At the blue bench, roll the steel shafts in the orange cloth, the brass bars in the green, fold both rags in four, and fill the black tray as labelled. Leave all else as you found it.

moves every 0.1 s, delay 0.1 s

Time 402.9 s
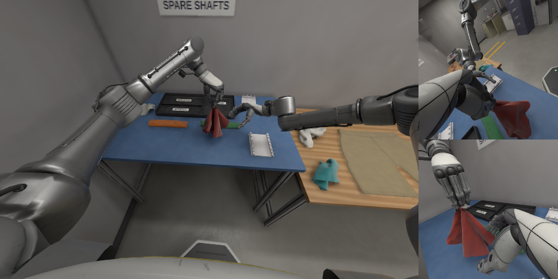C549 R532618391429567480472498596069t512508634i525593635m506594635r489594632e618546311 L505598394503600498407503537000t518453632i526447635m506456631r489449631e432562336 E505548

R499501518498510502500 L499499498500504500500t503471484
R499500512499507501500 Lt503471484
R498499505 Lt503471484
Lt503471484
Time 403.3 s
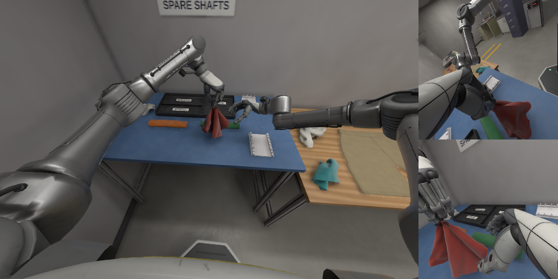C549 R531618398425564487483501599069t512508634i525593635m506594635r489594632e617549312 L505598394503600498409503541000t518453632i526447635m506456631r489449631e433562337 E505548

Lt503471484
Lt503471484
Lt503471484
Lt503471484
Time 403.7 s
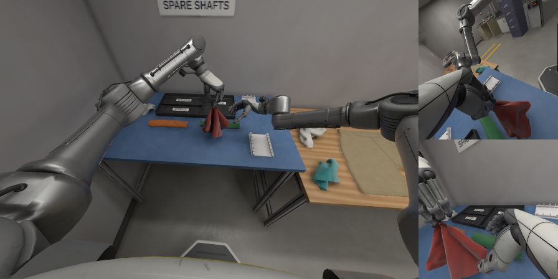C549 R531618399425565488484500599069t512508634i525593635m506594635r489594632e617550312 L505598394503600498409503541000t518453632i526447635m506456631r489449631e433562337 E505548

Lt503471484
R498498498 L498499498t503471484
Lt503471484
Lt503471484
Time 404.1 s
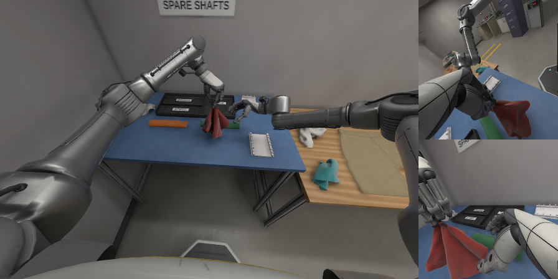C549 R531618399425565488484500599069t512508634i525593635m506594635r489594632e617550312 L505598394503600498409503541000t518453632i526447635m506456631r489449631e433562337 E505548

Lt503471484
Lt503471484
Lt503471484
Lt503471484
Lt503471484
Rt500501500i500499500m500499500r500499500 L499498498t503471484
R499500498500500501500t501505500i500495500m500495500r500496500 L499497498501501499500t503471484
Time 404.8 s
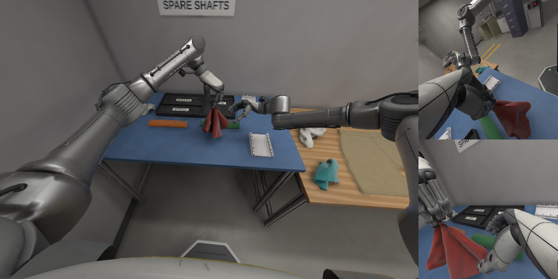C549 R531618399425565488484500599069t512508634i525593635m506594635r489594632e617550312 L505598393503600498409503541000t518453632i526447635m506456631r489449631e433562337 E505548

R499501497499500503500t501508500i500492500m500492500r500492500 L499496498t503471484
R499502496499499505500t502510500i500490500m500490500r500490500 L499494497500503500500t503471484
R499503495499498507500t502510500i500489500m500489500r500489499 L499491497500504500500t503471484
R499504494498497509500t502510500i500489500m500489500r500489499 L499487497500505500500t503471484
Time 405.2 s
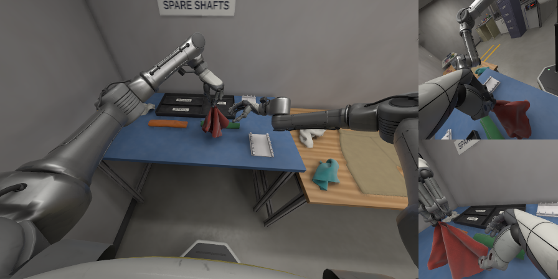C549 R531619398421560486483500599047t513519634i525582636m506582635r489583632e617552312 L505596393503600499410504544000t518453632i526447635m506456631r489449631e434561337 E505548

R499505493497496511500t501508500i500495500m500495500r500495500 L499486497500505500500t503471484
R498506492497496512500t500502500i500497500m500496500r500496500 L499485497500506500500t503471484
R498506492497496513500t500502500 L499485496500506500500t503471484
R498506493497497513500t500504499i499495499m500498499 L500485496500506500500t503471484
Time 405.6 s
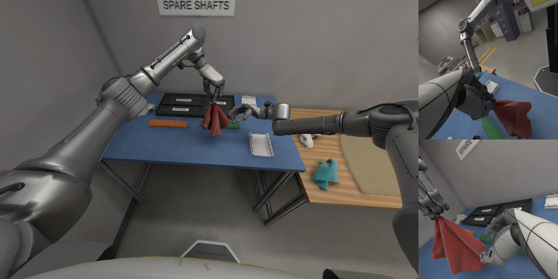C549 R530621395413545479477502597034t514525634i525575636m506575635r489576631e616558312 L504590393503600498414504551000t518453632i526447635m506456631r489449631e436557338 E505548

R499506493497497512500t500501500i500499500m500499500 L499484496500506501500t503471484
R498506492497496512500t500501500 L499484496500506501500t503471484
R498506492497496513500 L499484496500506500500t503471484
R498506492497496513500 L499485496500506500500t503471484
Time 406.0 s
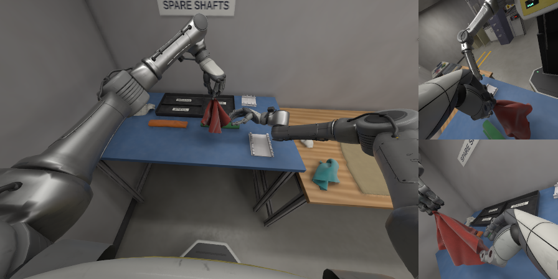C549 R530623392408528472472502596031t515527634i525574635m506574635r489575631e614566312 L504584392503600498419503558000t518453632i526447635m506456631r489449631e440552338 E505548

R497506492497497512500 L499486496500506500500t503471484
R497505493498497510500 L499487497500506500500t503471484
R497504494498497509500 L499488497500505500500t503471484
R499502496498498507500 L498491497500503500500t503471484
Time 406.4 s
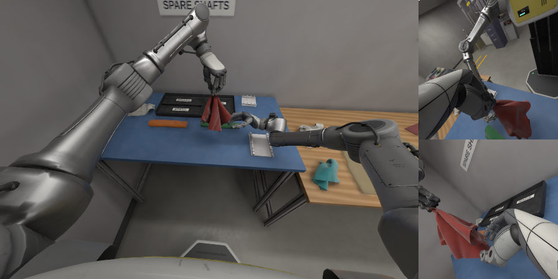C549 R529624390406515468468500595031t515527634i525574636m506574635r489575631e611572312 L504580391503600498423503564000t518453632i526447635m506456631r489449631e442549338 E505548

R499501497499499505500 L498494497t503471484
R499500497 L498497497500501500500t503471484
Lt503471484
Lt503471484
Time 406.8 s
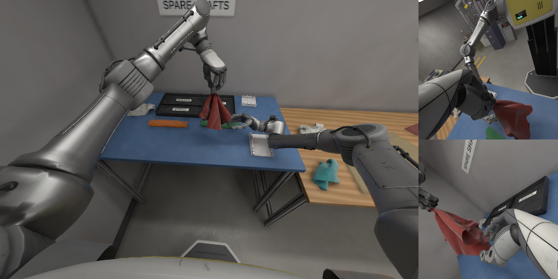C549 R529625389406509466466500594031t515527634i525574636m506574635r489575631e609576312 L504578391503600498425503566000t518453632i526447635m506456631r489449631e444547338 E505548

Lt503471484
Lt503471484
Lt503471484
Lt503471484
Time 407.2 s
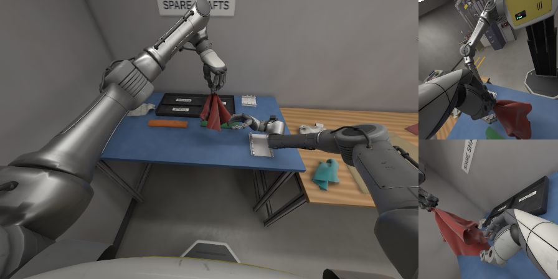C549 R529625389406509466466500594031t515527634i525574636m506574635r489575631e609576312 L504578391503600498425503566000t518453632i526447635m506456631r489449631e444547338 E505548

Lt503471484
Lt503471484
Lt503471484
Lt503471484
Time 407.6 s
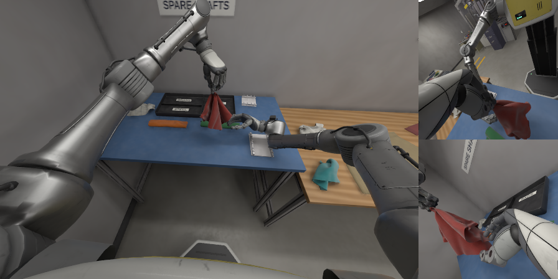C549 R529625389406509466466500594031t515527634i525574636m506574635r489575631e609576312 L504578391503600498425503566000t518453632i526447635m506456631r489449631e444547338 E505548

Lt503471484
Lt503471484
Lt503471484
Lt503471484
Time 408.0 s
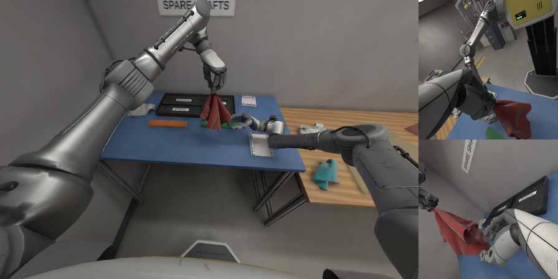C549 R529625389406509466466500594031t515527634i525574636m506574635r489575631e609576312 L504578391503600498425503566000t518453632i526447635m506456631r489449631e444547338 E505548

Lt503471484
Lt503471484
Lt503471484
Lt503471484
R498499499t499497500i500503500m500504500r500503500 Lt503471484
R498500498t499494500i500506500m500506500r500506500 Lt503471484
R497502498 Lt503471484
R495504497 Lt503471484
R493506497 Lt503471484
